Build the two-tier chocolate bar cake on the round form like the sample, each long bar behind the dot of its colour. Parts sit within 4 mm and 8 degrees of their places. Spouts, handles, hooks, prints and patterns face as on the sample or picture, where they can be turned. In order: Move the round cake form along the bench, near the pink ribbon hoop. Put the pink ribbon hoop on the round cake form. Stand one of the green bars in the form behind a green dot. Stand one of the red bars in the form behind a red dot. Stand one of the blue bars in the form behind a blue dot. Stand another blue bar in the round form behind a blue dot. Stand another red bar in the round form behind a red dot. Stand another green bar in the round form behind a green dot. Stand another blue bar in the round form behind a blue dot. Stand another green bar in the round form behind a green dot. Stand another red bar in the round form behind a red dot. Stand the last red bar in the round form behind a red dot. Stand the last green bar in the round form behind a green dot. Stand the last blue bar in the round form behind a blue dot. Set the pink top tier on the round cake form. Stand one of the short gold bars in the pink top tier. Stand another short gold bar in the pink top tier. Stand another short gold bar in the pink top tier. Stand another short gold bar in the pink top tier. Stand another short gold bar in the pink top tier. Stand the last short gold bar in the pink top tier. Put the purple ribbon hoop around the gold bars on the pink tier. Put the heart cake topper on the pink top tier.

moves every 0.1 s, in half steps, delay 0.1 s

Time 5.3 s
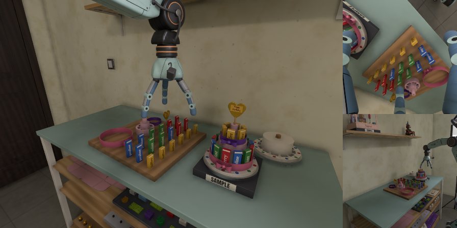C520 R496542375500600500407500537142t500418647i571541647m429541647e430466320

hold
Rt500498499i502501499m498501499
Rt500490495i509505495m491505495
Rt500481488i517510489m483510489
Rt500476483i521512485m479512485
Rt500483485i517510486m483510486
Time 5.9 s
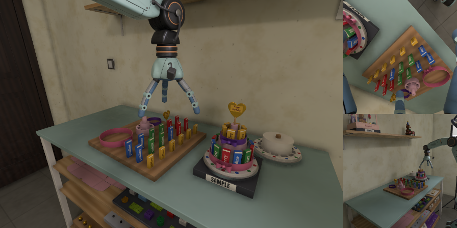C520 R496542375500600500407500537142t500399635i586550637m414550637e430466320

Rt500492492
hold
Rt500499499
hold
R500494500
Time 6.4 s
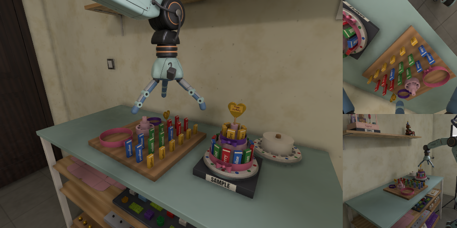C520 R496542375500600500407500537142t500391627i596555628m404555628e430466320

R500478500e500480500
R500462502e500460500
R502450504e500448500
R502446504500500500500e500448498
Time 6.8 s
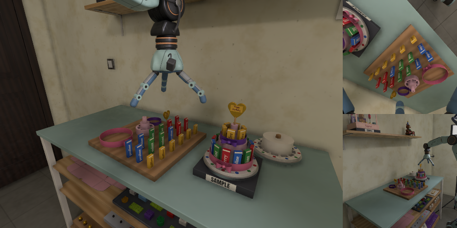C520 R496534375501600501407500537142t500391627i596555628m404555628e430459320

R500454500e500450498
R498462500e502452500
R500470500e502450500
R500486498e504456502
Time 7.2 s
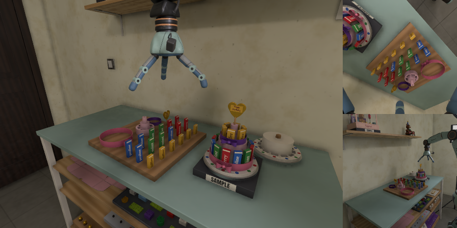C520 R496525375501600501407500537142t500391627i596555628m404555628e430451320

R500500498
hold
hold
R498494496500500500500
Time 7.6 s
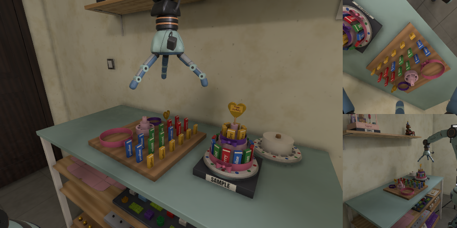C520 R496525375500600500407500537142t500391627i596555628m404555628e431445320

hold
R502500504 B501499500
B502496498
B503491496
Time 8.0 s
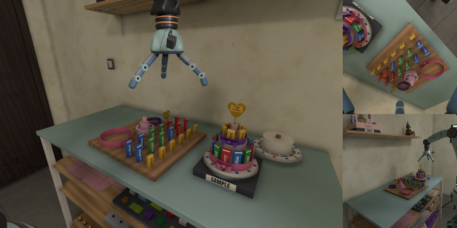C520 R497525375500600500407500538142t500391627i596555628m404555628e431446320

B504486493
B506481491
B508478489
B509474487
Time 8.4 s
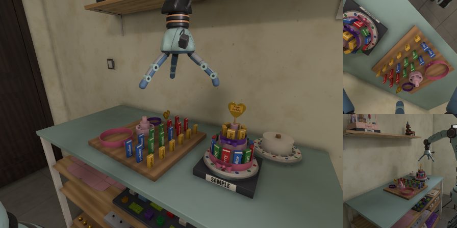C520 R505525372500600500408500540142t500391627i596555628m404555628e437446319

B510470485
B511467484
B512466484
B512464483
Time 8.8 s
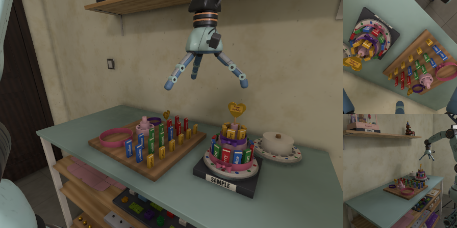C520 R523525367500600500410500544142t500391627i596555628m404555628e451446317

B512463482
B513464482
B513464483
B512465483
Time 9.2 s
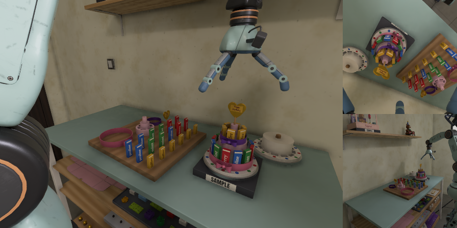C520 R546525359500600500413500549142t500391627i596555628m404555628e474446313

B511467484
B510470485
B509472486
B508476489
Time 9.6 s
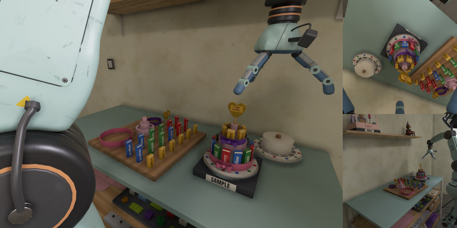C520 R563525351500600500415500553142t500391627i596555628m404555628e489446309

B507480491
B505485492
B504490494
B502494497
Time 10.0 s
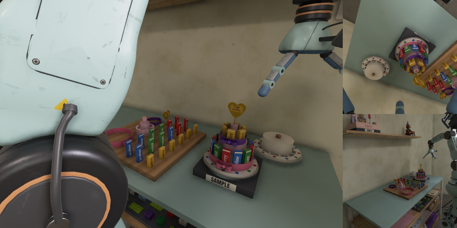C520 R572525347500600500417500555142t500391627i596555628m404555628e496446306

hold
hold
hold
hold
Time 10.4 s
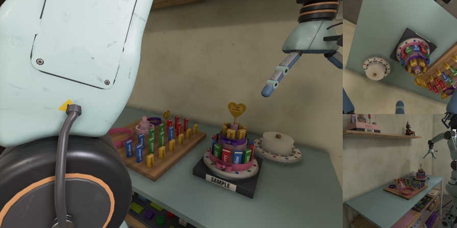C520 R572525347500600500417500555142t500391627i596555628m404555628e497446306

hold
hold
hold
R500496500t500505504i495497504m505497504
R500492500t500512510i488493509m512493509
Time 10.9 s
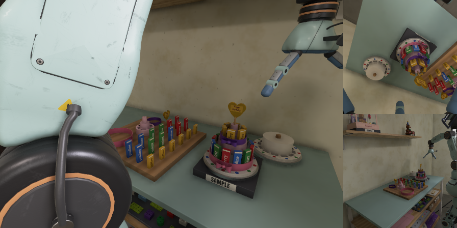C520 R572525347500600500417500555142t500391627i596555628m404555628e497446306

R500488500t500512510
R500486500t500512509i490494507m510494507
R500490500t500512508i492495506m508495506
R502496504500504500500t500511507i489493508m511493508
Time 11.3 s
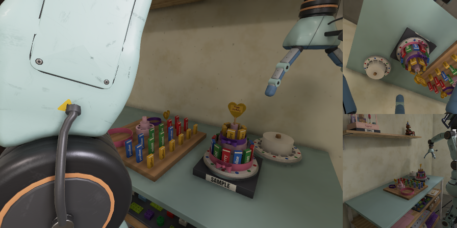C520 R572522347500600500417500555142t500404638i584549637m416549637e496445306

R512498520502514498500t500510506i490494507m510494507
R525500537504526496500t500508503i490494505m510494505
R539500561506544496500t500507502i491495503m509495503
R552502581508560494500t500505500i497499501m503499501
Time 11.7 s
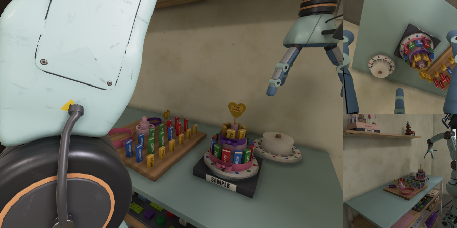C520 R576522353502600502426500567142t500419646i571541646m429541646e501448310

R560504595512570494500t500496499i494497502m506497502
R564508601514574494500t500505502i482490504m518490504
R566518603516576496500t500502501i499499501m501499501
R568532603518576496500t500512503i490494502m510494502
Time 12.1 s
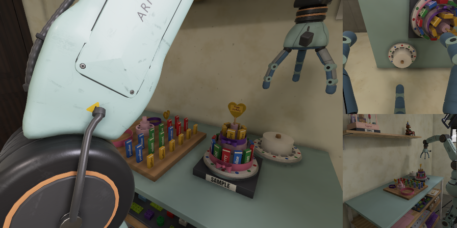C520 R589523374508599507471496596127t500422647i559534649m441534649e514458321

R568552603518576496500t500499499i508505497m492505497
R566570603520574498500
R566588605522576500500
R566600603524574499500
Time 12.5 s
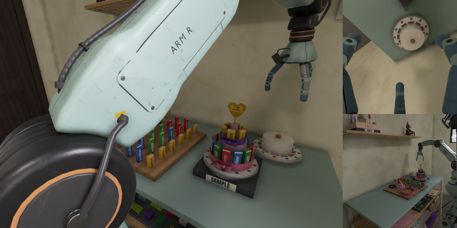C520 R602533394515598513520485597132t500424647i563537648m437537648e524472332

R562608595522566500500
R552608579520556502500
R537610555516540502500
R523602532510522500500
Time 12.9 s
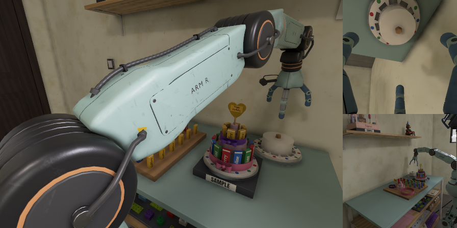C520 R615559416521596519567472569138t500422646i566539646m434539646e537508347

R510588514
R504576504502502498500
R502556500
R500538500
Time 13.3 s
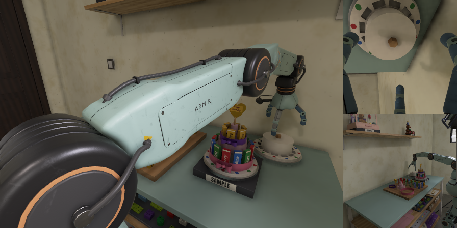C520 R617575418523595520571470563138t500422646i566539646m434539646e538513348

R500520500
R500510500
hold
hold
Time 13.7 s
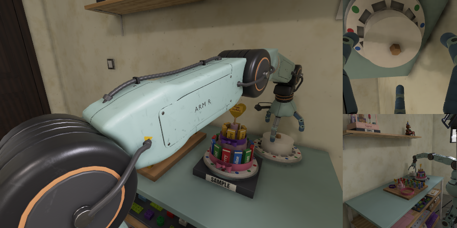C520 R618581418523595520571469563138t500422646i566539646m434539646e538513348

hold
R500504500
R500512500t500506500i496497500m504497500
R500528498500500502500t500508502i492495503m508495503
R500542498t500504500i497498500m503498500
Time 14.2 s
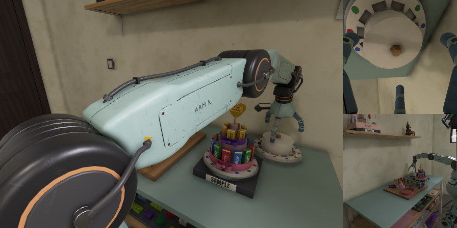C520 R618583418523595520571469563132t500426647i564537647m436537647e539515348

R502550500t500507501i490494502m510494502
R500548500t500499499i501501499m499501499
R500534500t500505501i492495501m508495501
R500520500t500497499i504502498m495503498
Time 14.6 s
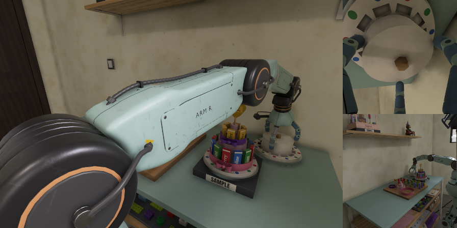C520 R618593418522595520571470563121t500430647i559534648m442534648e539520349

R500510498
R500506496498500500500i505503499
R504500488498500502500i502501500
R506500478496500502500
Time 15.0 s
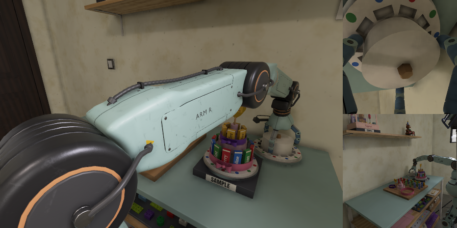C520 R618595417522596520571470564128t500428647i562536646m438536646e540520348

R507500466494500504500
R509502454494500506500i495497501
R513502446494502506500i490495503
R513502442494502506500i485493504
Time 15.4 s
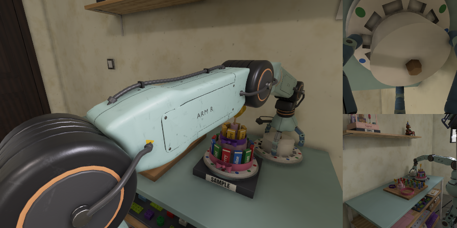C520 R619596412519597516572475565136t500428646i573541643m438536646e541518347

R511504444492500506500t500501500i482491505
R509504442492500508500i479489506
R503504442492500508500i476487507
R497504442492500508500i473485508
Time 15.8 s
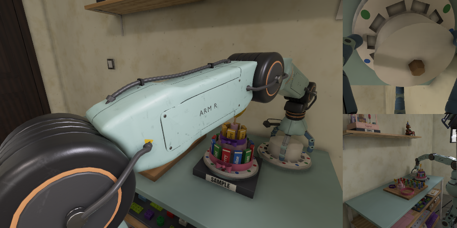C520 R620596400514598512573482565137t500429646i574544641m438536646e543513342

R491504440492502508500i472483508
R487504438490502510500t500502500i482488507m502499500
R485502438490500510500t500503502i483489506m509495502
R485504440490500510500t500512503i475484506m521488503
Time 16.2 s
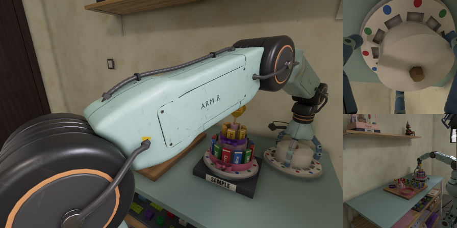C520 R617596389508599507575489566131t500430646i568541644m439535646e544506338

R485502442492500510500t500521502i462477504m532482500
R485502448492500508500t500520501i459477504m533481499
R485504454492500508500t500512500i460479504m531482499
R487504464t500501500i464483504m527487500
